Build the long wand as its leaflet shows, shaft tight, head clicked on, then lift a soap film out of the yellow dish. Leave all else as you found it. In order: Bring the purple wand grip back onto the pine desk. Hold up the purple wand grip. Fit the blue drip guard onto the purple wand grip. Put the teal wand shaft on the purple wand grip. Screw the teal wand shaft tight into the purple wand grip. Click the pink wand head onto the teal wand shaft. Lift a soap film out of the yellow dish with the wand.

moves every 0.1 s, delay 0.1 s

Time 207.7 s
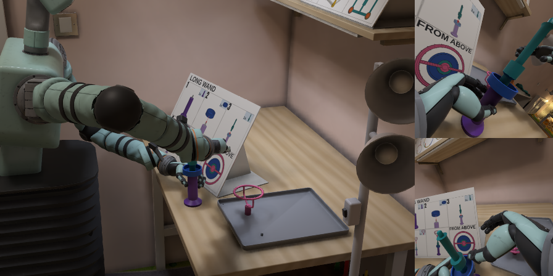C523 R501653594471552580594503533049t513509605i517570606m503570605e457589501 L490685607524517404403500476023t514480604i520445605m503444605e401675690

R495518499515491505500
R494515501515490505500
R494513504515490506500
R494508505512492505500
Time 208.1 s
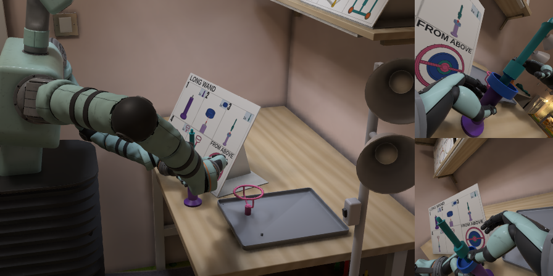C523 R499661593454530584588501547049t513509605i517570606m503570605e464596507 L490685607524517404403500476023t514480604i520445605m503444605e401675690

R495504505509494504500
R497501503505496502500
R499500502502499501500
hold
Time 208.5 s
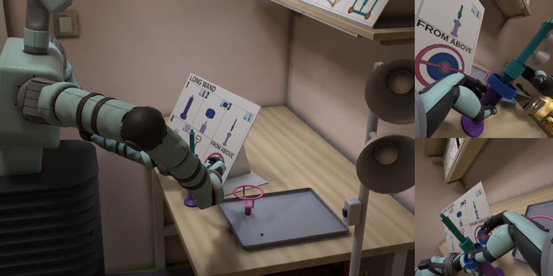C523 R497663595446518582584500555049t513509605i517570606m503570605e468603511 L490685607524517404403500476023t514480604i520445605m503444605e401675690

R499498501
hold
R496499506
R491501514
R488502518
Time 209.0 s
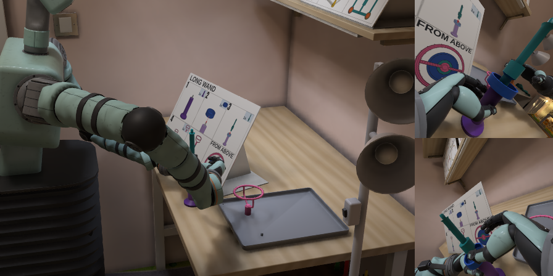C523 R497663596447517583584500554049t513509605i517570606m503570605e468604511 L490685607524517404403500476023t514480604i520445605m503444605e401675690

R488502516
R490501514
R492501512
R494500508
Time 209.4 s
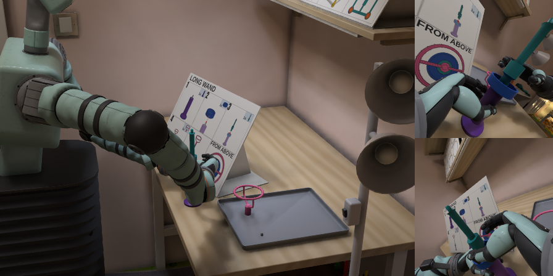C523 R492664603447517583584500554049t513509605i517570606m503570605e469606513 L490685607524517404403500476023t514480604i520445605m503444605e401675690

hold
hold
Rt500503500i500498500m500497500
Rt500505500i500496500m500495500
Rt500506500m500495500
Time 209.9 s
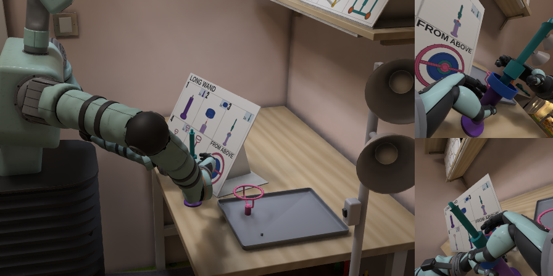C523 R491665605447517583584500554048t513509605i517570606m503570605e469607513 L490685607524517404403500476023t514480604i520445605m503444605e401675690

Ri500495500m500495500
Rt500504500i500495500m500495500 Li496531483
Rt500504500i500494500m500495500
Rt500504500i500493500m500495500
